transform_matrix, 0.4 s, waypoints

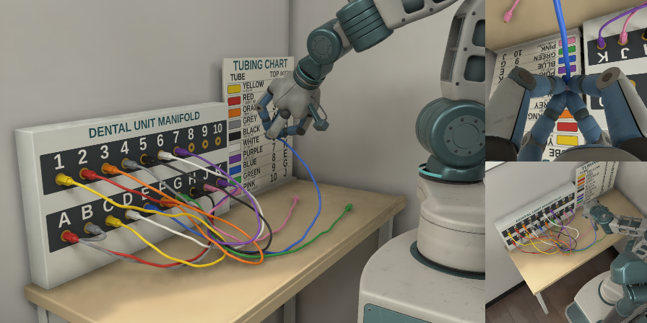R 503 -153 1041, 65 -27 -71, 73 46 50, 4, tips 0 -15 155, 16 0 156, 0 9 152, -9 0 152. Camera -70 745 1212, 58 -79 -23, -81 -59 -1
matrix: -0.196 0.733 0.652 0.503 0.844 0.464 -0.268 -0.153 -0.498 0.498 -0.710 1.041; gripper: 0.004; thumb: 0.000 -0.015 0.155; index: 0.016 0.000 0.156; middle: 0.000 0.009 0.152; ring: -0.009 0.000 0.152

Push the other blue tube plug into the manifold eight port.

matrix: -0.489 0.520 0.700 0.557 0.718 0.696 -0.016 -0.038 -0.495 0.495 -0.714 1.033; gripper: 0.000; thumb: 0.000 0.005 0.143; index: -0.016 0.000 0.134; middle: 0.000 -0.013 0.137; ring: 0.013 0.000 0.136
